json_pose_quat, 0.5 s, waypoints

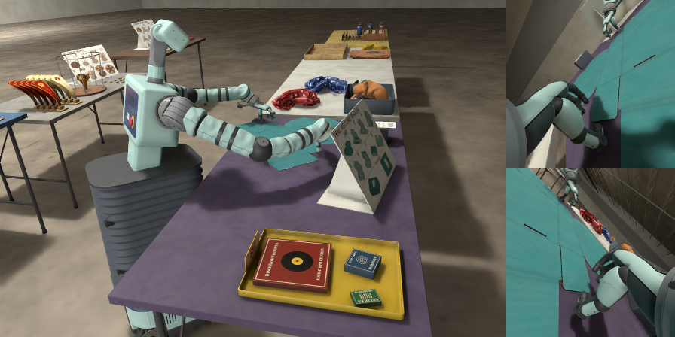R 677 -246 16, 18 26 -95, 53 78 31, 28, tips 13 11 91, 14 67 92, 5 37 63. L 679 196 15, 17 -26 -95, -53 79 -31, 29, tips 13 -11 91, 13 -67 91, 5 -37 62. Base. Camera -257 -1576 698, 38 82 -43, 89 -45 -6
{"right": {"position": [0.677, -0.246, 0.016], "rotation": [0.047, 0.291, 0.943, 0.152], "gripper": 0.028, "thumb": [0.013, 0.011, 0.091], "index": [0.014, 0.067, 0.092], "middle": [0.005, 0.037, 0.063]}, "left": {"position": [0.679, 0.196, 0.015], "rotation": [0.044, -0.287, 0.945, -0.151], "gripper": 0.029, "thumb": [0.013, -0.011, 0.091], "index": [0.013, -0.067, 0.091], "middle": [0.005, -0.037, 0.062]}, "base": [0.000, 0.000, 0.000]}

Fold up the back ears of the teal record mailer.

{"right": {"position": [0.679, -0.238, 0.005], "rotation": [0.043, 0.291, 0.944, 0.147], "thumb": [0.013, 0.011, 0.090], "index": [0.013, 0.067, 0.092]}, "left": {"position": [0.682, 0.185, 0.005], "rotation": [0.045, -0.286, 0.946, -0.147], "gripper": 0.028, "index": [0.013, -0.068, 0.091], "middle": [0.005, -0.036, 0.062]}}
